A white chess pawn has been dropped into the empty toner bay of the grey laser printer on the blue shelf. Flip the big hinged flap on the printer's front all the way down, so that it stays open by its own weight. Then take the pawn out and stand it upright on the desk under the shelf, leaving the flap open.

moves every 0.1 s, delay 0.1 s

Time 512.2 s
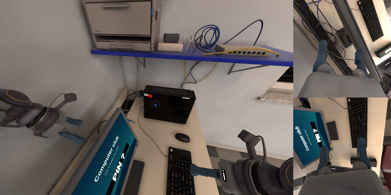C538 R542582268478592533595528486072e586547206 L443582299540589524555497416072e405550232

hold
R500499500 L500499500
R500496500e500496500 L500496500e500496500
R500491500e500491500 L500491500e500491500
R500486500e500486500 L500486500e499486500
R500481500e500481500 L500481500e499481500
R500477500e500477500 L500477500e500477500
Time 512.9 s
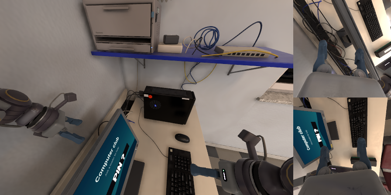C538 R542581268478592533595528486072e586547206 L443582298540589524555497416072e405549232

R500472500e498474500 L500472500e502473500
R500470500e497472499 L500470500e504471500
R500470500e497472499 L500470500e504472500
R500473500e499474500 L500473500e502473500
R500474500e500475500 L500475500e500474500
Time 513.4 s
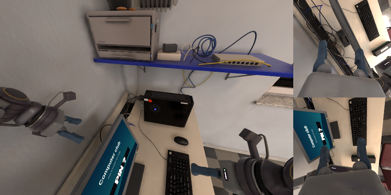C538 R542580268478592533595528486072e586547206 L443580298540589524555497416072e406549232

R500475500e500475500 L500475500e500475500
R500476500e500475500 L500475500e499475500
R500475500e500475500 L500475500e500475500
R500475500e500475500 L500475500e500475500
R500474500e500475500 L500474500e501475500
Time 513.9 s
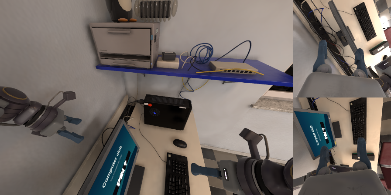C538 R542580268478592533595528486072e585547206 L443580298540589524555497416072e406549232

R500475500e500475500 L500475500e500475500
R500475500e500475500 L500476500e500475500
R500476500e500475500 L500476500e499476500
R500476500e501476500 L500476500e499476500
R500475500e500475500 L500474500e500475500
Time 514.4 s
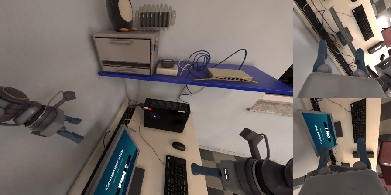C538 R542580268478592533595528486072e585547206 L443580298540589524555497416072e407548232

R500475500e500475500 L500475500e500475500
R500476500e500475500 L500476500e500475500
R500475500e500475500 L500475501e500475500
R500474500e500474500 L500474500e501474500
R500475500e501475500 L500475500e499475500
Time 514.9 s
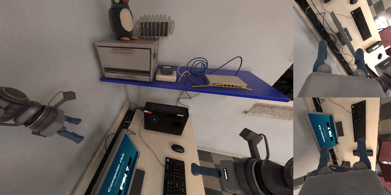C538 R542580267478592533595528486072e585547206 L443580298540589524555497416072e406548232

R500474500e500474500 L500474500e500474500
R500475500e500474500 L500475500e499475500
R500474501e500474500 L500474500e500474500
R500475500e500474500 L500475500e500475500
R500475500e501475501 L500475500e500475500
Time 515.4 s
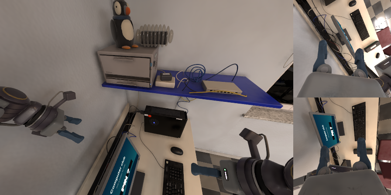C538 R542580268478592533595528486072e585547206 L443580298540589524555497416072e406549232

R500475500e500475500 L500475500e500475500
R500475500e500475500 L500475500e500475500
R500476500e501475500 L500476500e499476500
R500479500e503477501 L500479500e496477501
R500484500e504481501 L500484500e495482501
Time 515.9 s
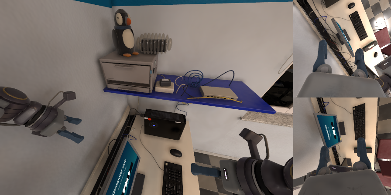C538 R542580268478592533595528486072e586547206 L443580298540589524555497416072e406549232

R500489500e503487501 L500490500e497488501
L500495500
hold
hold
hold
B505497500
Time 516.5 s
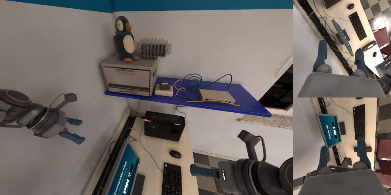C538 R542582268478592533595528486072e587548206 L443582299540589524555497416072e405550232

B514491500
B525485500
B534480499
B541475499
B547471500
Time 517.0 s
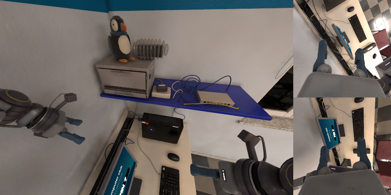C538 R542582268478592533595528486072e587547206 L443582298540589524555497416072e405550232

B552468500
B555467499
B555467499
B554467499
B551469500
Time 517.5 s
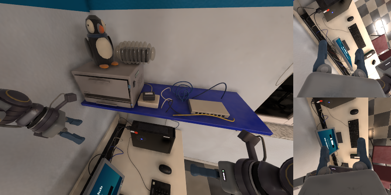C538 R542582268478592533595528486072e586547206 L443582299540588524555497416072e405550232

B547472500
B540475499
B532480499
B524486500
B514492500
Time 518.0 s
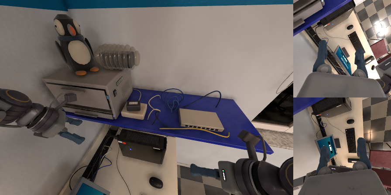C538 R542582268478592533595528486072e586548206 L443582299540588524555497416072e405550232

hold
hold
hold
hold
hold
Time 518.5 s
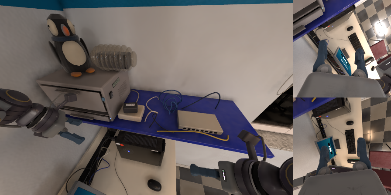C538 R542582268478592533595528486072e586547206 L443582298540589524555497416072e405550232

L496498505506502501462
L491495510514504501500e486510497
L486492515522507503500e477518497
L483490518527508504500e473524498
L480489521530509506500e471528498
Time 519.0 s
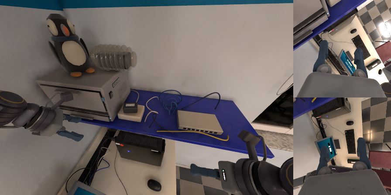C538 R542581268478592533595528486072e586547206 L441580301540585534551510414063e401552232

L479488523532508507500e472531497
L478487523533507509500e474532497
L478487523534506510500e476534498
L478486523533505512500e479536500
L478487523533504514500e482538503
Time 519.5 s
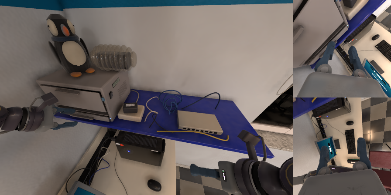C538 R542582268478592533595528486072e587547206 L432575311537566565536554424034e390565231

L478486523533503515500e484538503
L478486522532501516500e486537501
L477486521531499516500e488535499
L478487520530498516500e490533497
L480488518527497515500
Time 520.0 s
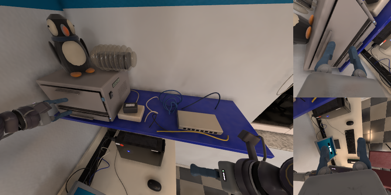C538 R542582268478592533595528486072e586547206 L422569321529536589517589458034e383581232

L483490515523496513500
L488492511517497510500
L491495508512497507500
L495497505507498504500
hold
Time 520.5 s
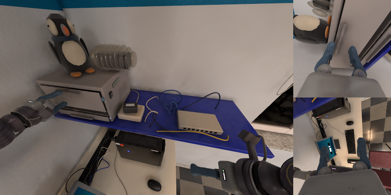C538 R542581268478592533595528486072e586547206 L415565327521511597500599489034e380589230

L500500500501500501500
hold
hold
hold
L503499508
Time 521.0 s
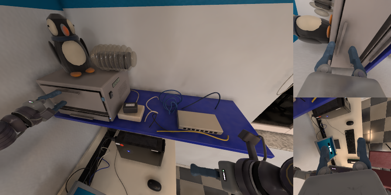C538 R542581268478592533595528486072e586547206 L415565327520509598498600491034e380590229

L506499516500501500500
L508498521
L507499520
L505499516
L503500511
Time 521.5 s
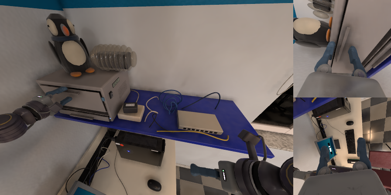C538 R542581268478592533595528486072e586547206 L417564334520509597498600491034e382586233

L502500506
hold
hold
hold
L500500500500500500466
hold
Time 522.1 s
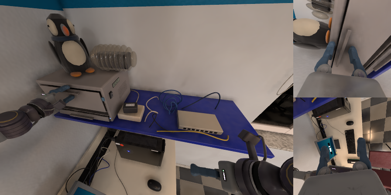C538 R542581268478592533595528486072e586547206 L418564337520509597498600491034e383584234

hold
hold
hold
hold
hold
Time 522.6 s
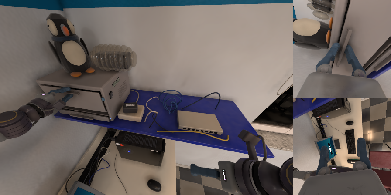C538 R542581268478592533595528486072e586547206 L418564336520508598498600492013e383584234

hold
hold
hold
L500499500501500500500
L499499498504500499500
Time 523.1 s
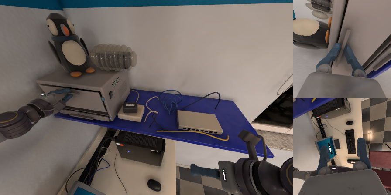C538 R542581268478592533595528486072e586547206 L418564336520509597498600491007e383585234

L499499495507500498500
L498500490512500497500
L497502486515500497500
L497503483518500496500
L496505482519500496500
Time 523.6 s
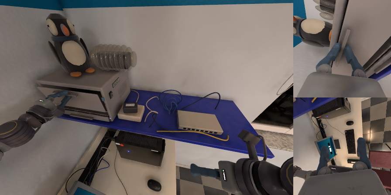C538 R542581268478592533595528486072e586547206 L417565333520493598501600507007e381591231

L496506482519500496500
L497506484517500496500
L498504490511500497500
L499502495
hold
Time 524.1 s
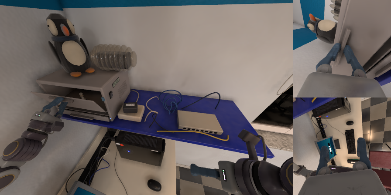C538 R542581268478592533595528486072e586547206 L416567327519468593506595532007e378602223

hold
hold
L499496494496501501540
L498495488492501502540
L496500483489500502540
L496510481487500503540
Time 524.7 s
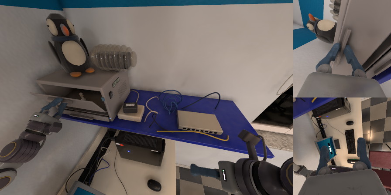C538 R542581268478592533595528486072e586547206 L415567325520471594506596528014e378603222

L496520483486500503540
L497529485484500503540
L497533489484500503500
L498535492484500503500
L498534496486500503500
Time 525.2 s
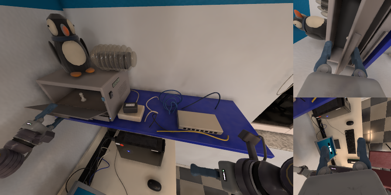C538 R542581268478592533595528486072e586547206 L414575318521492598502600508052e378608217

L499532499487500503500
L500527501490500502500
L501523502492500502500
L501519503494500501500
L500516502496500501500
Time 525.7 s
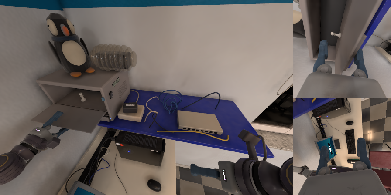C538 R542581268478592533595528486072e586547206 L414588317521510597498599490068e378609216

L498510492
L496503480
L494489473499499500500
L494475474500498500500
L496458484500497500500
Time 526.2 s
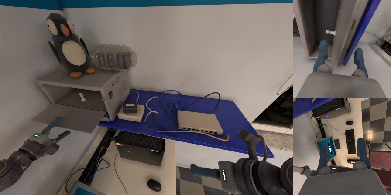C538 R542581268478592533595528486072e586547206 L413592312520514597497599487068e378612213

L499449496500496500500
L505457517501496500500
L510472536502495500500
L515491550504496499500
L517501556505496499500
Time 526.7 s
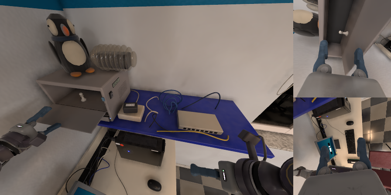C538 R542581268478592533595528486072e586547206 L413575314515513598498599487068e378601221

L516507558505496499500
L513507558505496500500
L510506553504496500500
L507504546504496500500
L504502535
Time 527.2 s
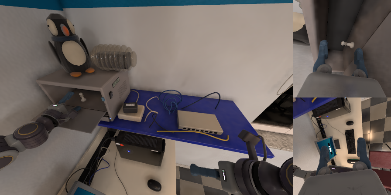C538 R542581268478592533595528486072e586547206 L419576339510507599499600493068e383589235

L502502525502498500500
L501501514
L501501506501499500500
hold
L500500500
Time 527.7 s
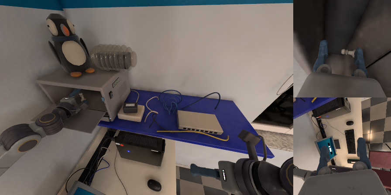C538 R542581268478592533595528486072e586547206 L420577349507505600499600495068e387585242

hold
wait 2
L501500507
L502500515
L502500522e512496517
L502500524
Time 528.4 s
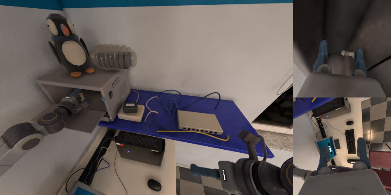C538 R542581268478592533595528486072e586547206 L421577351507504600499600496068e388585244

L502500521
L501500517
L497499510
L492500505500499500500
L488500501500495500500
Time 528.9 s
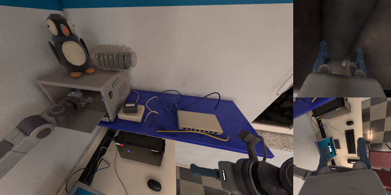C538 R542582268478592533595528486072e586547206 L421577360507504600499600496068e393583250

L486500500500491500500
L483500497500486500500
L480500494500483500500
L478500491500486500500
L477500489
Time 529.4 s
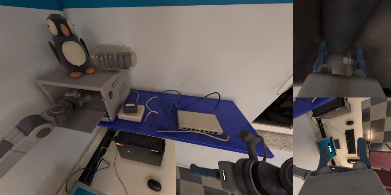C538 R542581268478592533595528486072e586547206 L414577359492504600500600496068e393583249

L479500489
L483500490
L493498493
L501496494500500499500
L505496491501500493500
